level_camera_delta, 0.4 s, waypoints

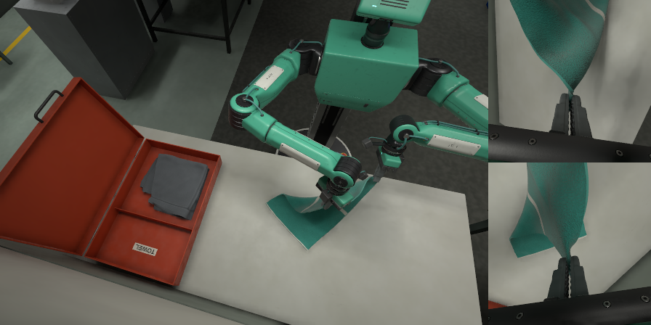R 256 867 263, -5 99 -16, 54 -11 -84, 4. L 454 863 362, -11 90 -42, 24 43 87, 4. Base. Camera 1944, -3 89 45, 100 4 0

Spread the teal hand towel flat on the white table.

R482454505491520496496 L494455480499500500496 B500500500
